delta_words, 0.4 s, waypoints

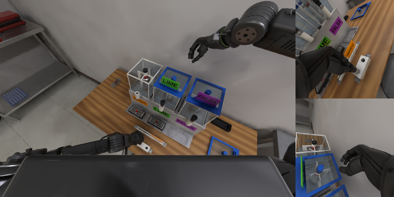R 199 278 388, -21 98 1, -18 -5 98, 12, tips 12 27 104, 20 52 105, 6 52 105, -9 34 55, -18 33 50. L -51 657 109, 0 100 0, -87 0 -49, 0, tips 13 -33 104, 20 -43 106, 5 -42 106, -9 -33 56, -18 -33 50. Base. Head 0 57. Camera 763, 0 84 54, 100 0 0

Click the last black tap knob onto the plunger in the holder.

R right 0t500500500i500499500m500500500r500500500l500500500 L down 13t502478491i497510495m499510494r500500498l500500498 B500500500
